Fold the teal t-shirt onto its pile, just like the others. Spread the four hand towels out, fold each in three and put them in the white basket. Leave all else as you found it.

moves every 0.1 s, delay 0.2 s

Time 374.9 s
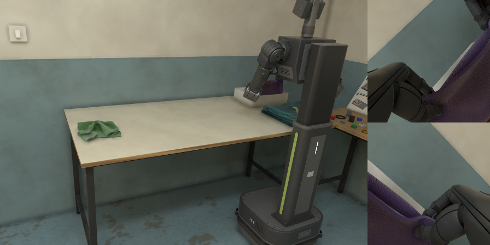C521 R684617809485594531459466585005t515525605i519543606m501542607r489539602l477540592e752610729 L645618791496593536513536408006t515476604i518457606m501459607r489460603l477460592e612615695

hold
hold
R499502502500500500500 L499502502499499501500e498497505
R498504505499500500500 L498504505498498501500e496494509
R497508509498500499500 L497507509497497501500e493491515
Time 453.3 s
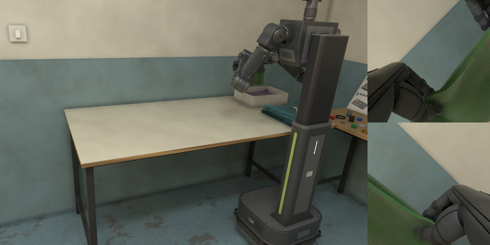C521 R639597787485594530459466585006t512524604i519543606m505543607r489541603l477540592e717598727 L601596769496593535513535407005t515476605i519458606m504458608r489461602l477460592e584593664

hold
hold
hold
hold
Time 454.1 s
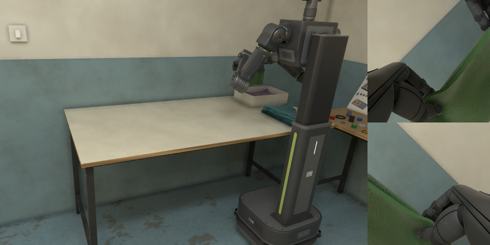C521 R639597786485594531459466585006t512524604i519543606m505543607r489541603l477540592e717598727 L600596768496593535513536407005t515476605i519458606m504458608r489461602l477460592e584593665

R549499520 L549499520
R555499523 L555499523
R556498524 L556498523501500501500e527501536
R555497524 L555497524e524497537
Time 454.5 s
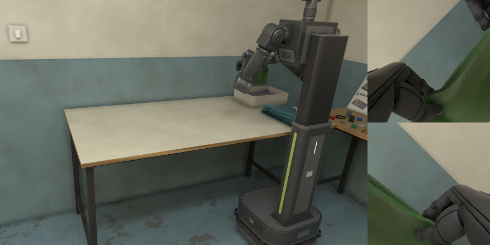C521 R650597792485594530459466585006t512524604i519543606m505543607r489541603l477540592e729596728 L612597773496593535513535407005t515476605i519458606m504458608r489461602l477460592e594596673

R554496525501501499500 L554496524
R554495526 L553495526
R552493527 L552493527
R545492524 L545492524e525490534
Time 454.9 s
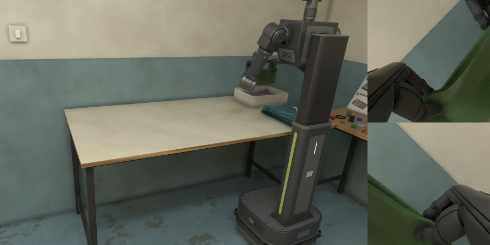C521 R668596800485594531459466585006t512524604i519543606m505543607r489541603l477540592e744591729 L630596782495593536513536408005t515476605i519458606m504458608r489461602l477460592e604595685

R535492519 L535493519e512488530
R520494511 L520495511e502490520
R509496505
L502498500
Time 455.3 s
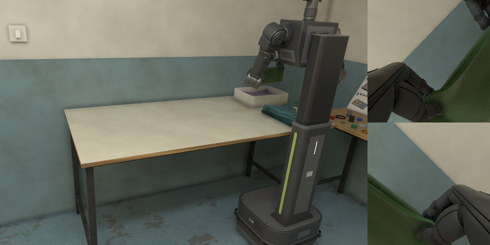C521 R683594808485594531459466585006t512524604i519543606m505543607r489541603l477540592e754585730 L644594790495593536513536408005t515476605i519458606m504458608r489461602l477460592e610592695

hold
hold
hold
hold
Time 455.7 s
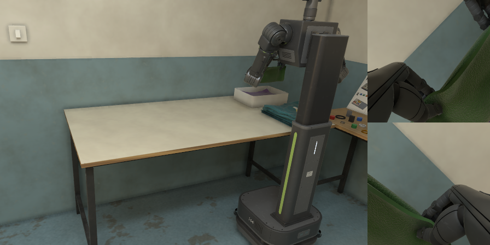C521 R684593809486594531459466585006t512524604i519543606m505543607r489541603l477540592e755585730 L645594791495593536513536408005t515476605i519458606m504458608r489461602l477460592e610591696

R499501498 L499501499
R499507498e502505502 L498507498e499507500
R499515498e503514502 L499515498e499516500
R500525499e502522501 L499525498e499524499
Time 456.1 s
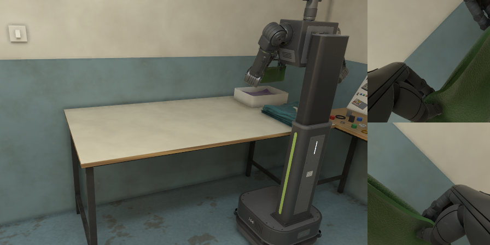C521 R684594809486594531459466585006t512524604i519543606m505543607r489541603l477540592e755585730 L646594791496593536513536408005t515476605i519458606m504458608r489461602l477460592e610591696

R500531499e500528498 L500531499e499528498
R500532499e500529498 L499532499e499529498
R499530498e500529499 L499530498e500529499
R499527498e500528500 L499528498e500529500
